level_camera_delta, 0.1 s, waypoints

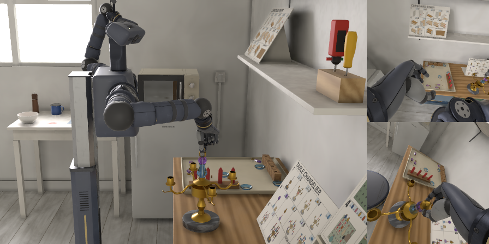R 82 525 1498, -1 100 -2, 31 2 95, 12, tips 13 28 125, 16 65 125, 7 45 70, -10 41 63, -21 41 56. L -255 143 2163, 25 77 -59, -93 1 -38, 27, tips 15 -18 124, 15 -76 125, 6 -44 74, -10 -40 66, -21 -39 59. Base. Camera 829, 0 26 97, 100 -1 0

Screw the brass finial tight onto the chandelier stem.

R498500500500500500501t501497499i499503500m500500499r500500499l499500500 L499500500500500500501t500500500i500501500m500500500r500500499l501500500 B500500500
